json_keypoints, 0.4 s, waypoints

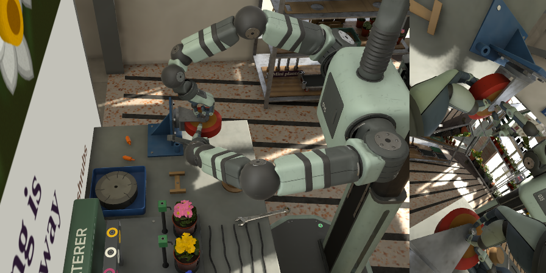R 472 -166 121, 1 -1 -100, -99 -13 -1, 11, tips 12 23 105, 13 56 105, 5 37 62, -8 34 55. L 482 -126 84, -16 -99 4, 2 4 100, 29, tips 13 -19 104, 20 -60 105, 6 -61 105, -8 -36 47. Base. Camera 524 860 1082, -4 -69 -72, -100 4 2
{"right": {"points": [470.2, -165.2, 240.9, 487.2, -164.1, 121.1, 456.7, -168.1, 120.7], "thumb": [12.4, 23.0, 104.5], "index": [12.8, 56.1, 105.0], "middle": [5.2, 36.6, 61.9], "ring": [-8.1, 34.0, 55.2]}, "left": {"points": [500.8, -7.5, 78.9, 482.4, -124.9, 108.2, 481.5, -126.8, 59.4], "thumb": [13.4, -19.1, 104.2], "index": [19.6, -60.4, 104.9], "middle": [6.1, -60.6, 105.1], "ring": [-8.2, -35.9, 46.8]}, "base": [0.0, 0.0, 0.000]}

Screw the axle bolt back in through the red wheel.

{"right": {"points": [471.1, -163.7, 242.3, 481.6, -160.2, 122.3, 462.9, -169.6, 122.2], "thumb": [12.5, 30.8, 104.5], "index": [12.8, 50.2, 105.1], "middle": [5.1, 37.4, 61.4], "ring": [-8.1, 33.4, 54.8]}, "left": {"points": [500.4, -7.3, 79.3, 482.0, -124.9, 101.7, 481.4, -126.4, 68.1], "thumb": [17.4, -53.1, 89.2], "index": [17.5, -39.6, 98.1], "middle": [4.2, -43.6, 98.9], "ring": [-8.2, -35.1, 47.5]}, "base": [-0.2, 0.2, 0.000]}
